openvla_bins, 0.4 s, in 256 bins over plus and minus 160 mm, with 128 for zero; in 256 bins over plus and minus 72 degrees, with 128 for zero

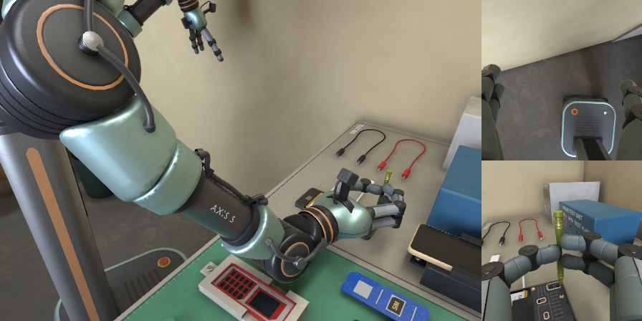R 244 51 540, 83 -27 48, 56 41 -72, 0, tips 0 -10 130, 12 6 131, -12 6 131. L -107 -361 1070, 31 69 65, 55 43 -72, 126, tips 0 75 145, 12 -74 147, -12 -74 147. Base. Camera 398, 0 -86 -51

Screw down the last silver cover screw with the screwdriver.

128 129 127 128 156 145 0 128 128 128 128 128 128 128 128 128 128 128 128 128 128 128 255 128 128 128 128 128 128 128 128 128 128 128 128
